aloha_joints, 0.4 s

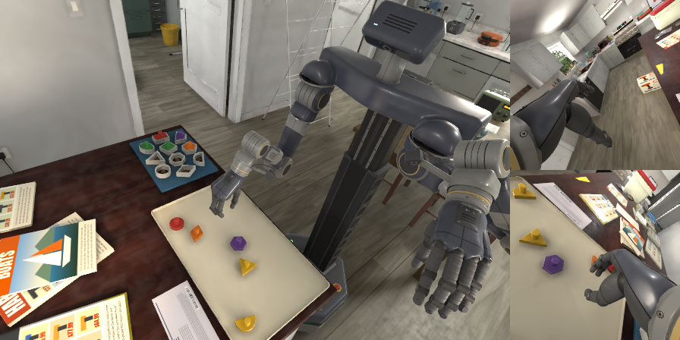R joints -3 24 -11 108 -1 -95 9, 501 -123 86, 0 1 -100, 100 7 0, 35, tips 15 22 125, 24 72 125, 6 72 125, -10 40 66, -21 39 59. L joints 75 93 -45 109 59 -90 43, 489 382 409, 40 15 -91, -85 -31 -42, 96, tips 15 12 123, 21 -106 124, 4 -106 125, -13 -107 122, -28 -104 102. Torso joints 657. Base. Camera 880 356 821, -53 -52 -67, -77 63 12
[1.302, 1.629, -0.788, 1.897, 1.035, -1.573, 0.746, 1.00, 0.015, 0.012, 0.123, 0.021, -0.106, 0.124, 0.004, -0.106, 0.125, -0.013, -0.107, 0.122, -0.028, -0.104, 0.102, -0.045, 0.426, -0.184, 1.892, -0.020, -1.666, 0.162, 0.37, 0.015, 0.022, 0.125, 0.024, 0.072, 0.125, 0.006, 0.072, 0.125, -0.010, 0.040, 0.066, -0.021, 0.039, 0.059, 0.657, 0.000, 0.000, 0.000]

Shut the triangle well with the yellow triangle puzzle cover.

[1.303, 1.629, -0.787, 1.897, 1.036, -1.573, 0.746, 1.00, 0.015, 0.012, 0.123, 0.021, -0.106, 0.124, 0.004, -0.106, 0.125, -0.013, -0.107, 0.122, -0.028, -0.104, 0.102, -0.254, 0.599, -0.273, 1.627, -0.042, -1.590, 0.315, 0.36, 0.015, 0.021, 0.125, 0.023, 0.072, 0.125, 0.006, 0.071, 0.125, -0.010, 0.040, 0.066, -0.021, 0.039, 0.059, 0.657, 0.000, 0.000, 0.000]
